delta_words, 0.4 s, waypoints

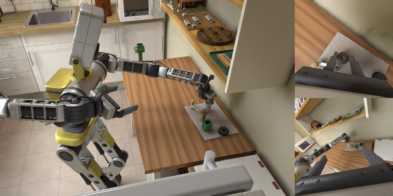R -97 562 719, 66 30 69, 67 20 -72, 110. L 353 942 1166, 37 89 27, 58 1 -81, 38. Base. Camera 1854, -1 62 79, 100 2 0

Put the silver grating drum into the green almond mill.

L up 4 close 32
